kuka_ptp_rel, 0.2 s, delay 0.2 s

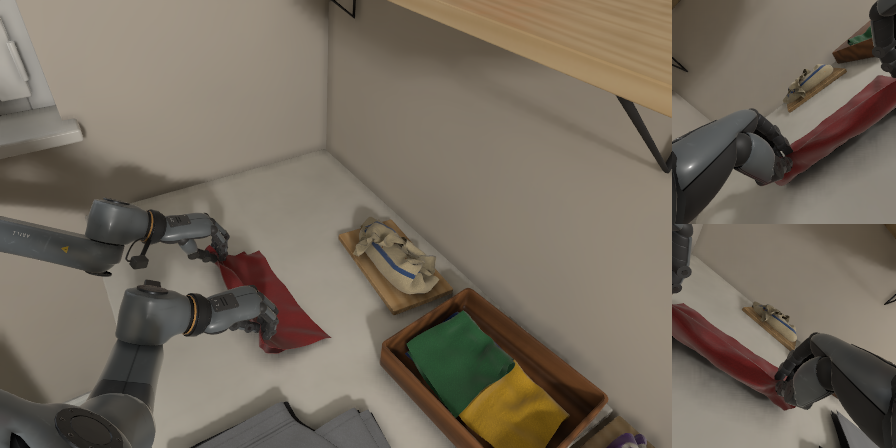R joints 44 36 -102 94 -23 -64 116, 490 -9 66, 33 4 -94, 93 14 34, 0, tips 17 43 121, 24 56 124, 6 55 124, -13 52 121. L joints -23 16 -28 102 -47 -34 65, 454 194 66, 32 4 -95, -94 -14 -32, 0, tips 17 -43 121, 24 -58 124, 6 -58 124, -13 -53 121. Torso joints 796. Camera 405 -538 740, 31 70 -64, 92 -38 3

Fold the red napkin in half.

R: PTP_REL {A1 -1.92, A2 -0.73, A3 -1.29, A4 -1.75, A5 -4.35, A6 -1.24, A7 3.08}
L: PTP_REL {A1 -2.18, A2 -0.14, A3 1.04, A4 -2.77, A5 -11.89, A6 3.99, A7 11.59}
